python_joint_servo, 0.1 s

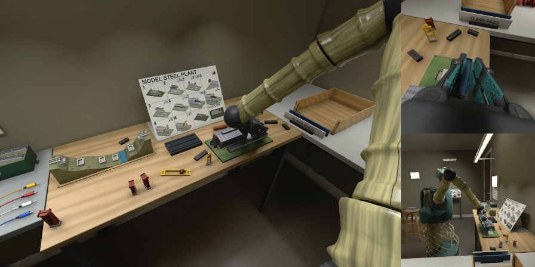R joints 144 38 7 120 68 76 154, 658 -549 73, 19 -78 -59, -98 -12 -16, 18. Torso joints 531. Base. Head -22 38. Camera 131 -33 573, 73 -30 -61, -38 -93 0
arm.servo_j([2.507, 0.670, 0.131, 2.091, 1.181, 1.330, 2.694])
arm.gripper.move(0.018)
torso.move(0.531)
base.move(0.000, 0.000, 0.000)
head.move(-0.385, 0.657)

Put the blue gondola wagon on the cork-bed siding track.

arm.servo_j([2.501, 0.670, 0.131, 2.089, 1.178, 1.329, 2.697])
arm.gripper.move(0.008)
